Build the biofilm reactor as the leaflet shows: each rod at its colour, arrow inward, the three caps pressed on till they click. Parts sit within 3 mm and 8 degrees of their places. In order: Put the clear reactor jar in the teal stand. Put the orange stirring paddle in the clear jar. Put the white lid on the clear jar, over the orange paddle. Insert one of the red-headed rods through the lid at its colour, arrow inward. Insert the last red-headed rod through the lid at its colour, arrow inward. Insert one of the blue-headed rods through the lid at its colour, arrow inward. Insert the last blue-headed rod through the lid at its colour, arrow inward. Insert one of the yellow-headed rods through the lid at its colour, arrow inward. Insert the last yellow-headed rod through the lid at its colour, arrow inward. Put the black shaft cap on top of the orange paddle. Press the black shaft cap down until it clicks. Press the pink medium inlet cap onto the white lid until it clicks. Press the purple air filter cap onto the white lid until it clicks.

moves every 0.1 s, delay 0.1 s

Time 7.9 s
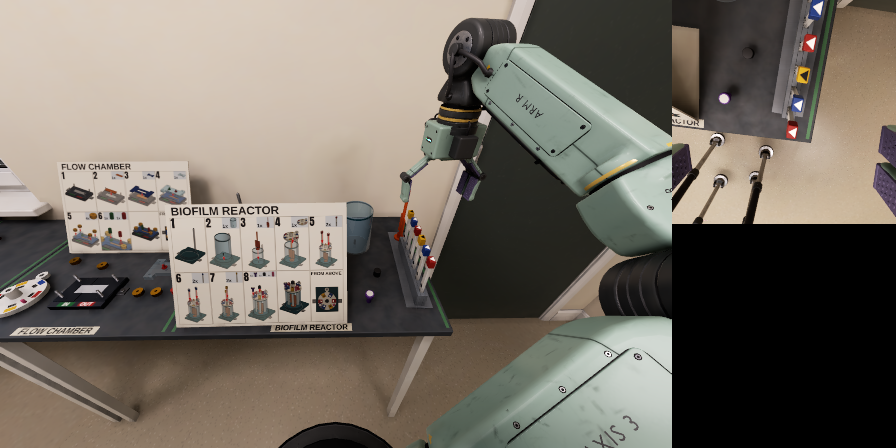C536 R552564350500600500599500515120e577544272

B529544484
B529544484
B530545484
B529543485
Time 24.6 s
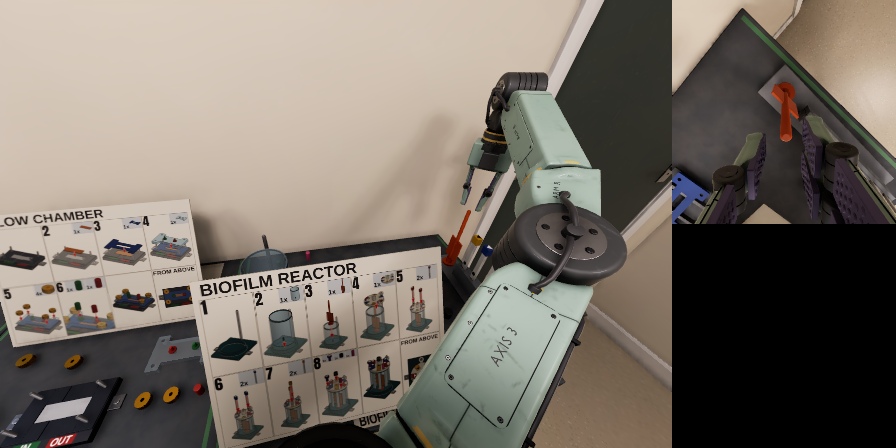C536 R591581377500600500581500441026e566553297

R500525501
R501526500
R500523500
R500517500
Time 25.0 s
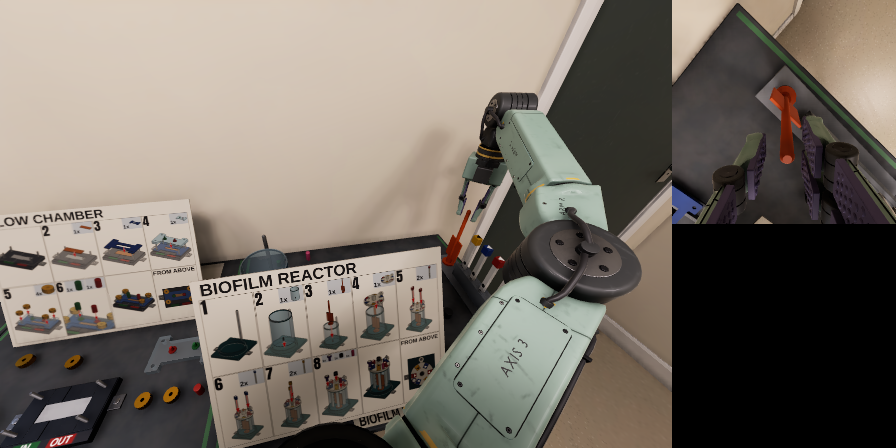C536 R591590377500600500581500441026e570557294

R500510500
R500505500
R500502500
hold
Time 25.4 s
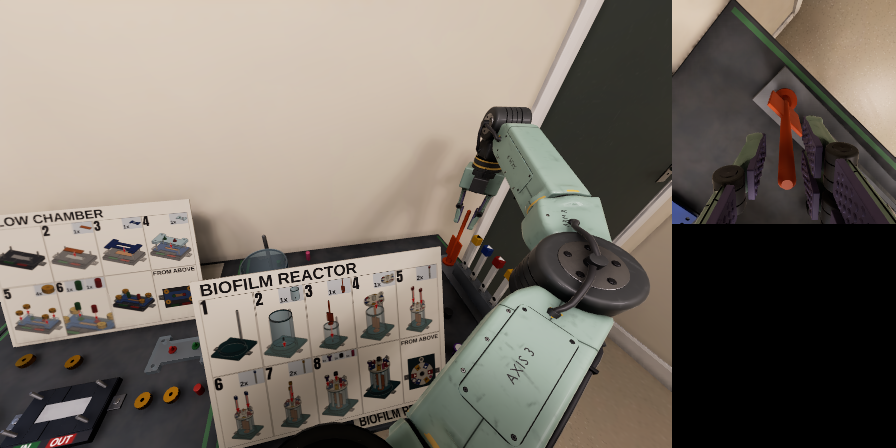C536 R591596377500600500581500441026e572560292

R500500500500500500474
hold
hold
hold
